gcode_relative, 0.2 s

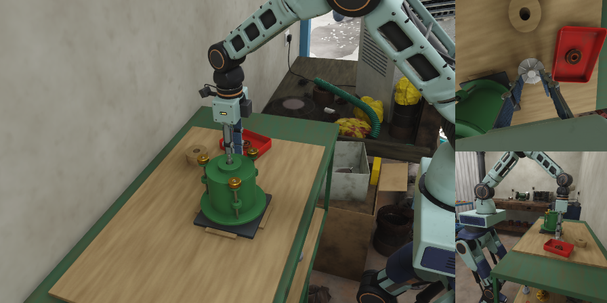R 550 -56 72, 0 0 -100, 0 -100 0, 44. Base. Camera 203 735 683, 35 -75 -57, -92 -37 -7

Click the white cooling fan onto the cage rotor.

G91 G1 X0.3 Y-0.6 Z-1.0
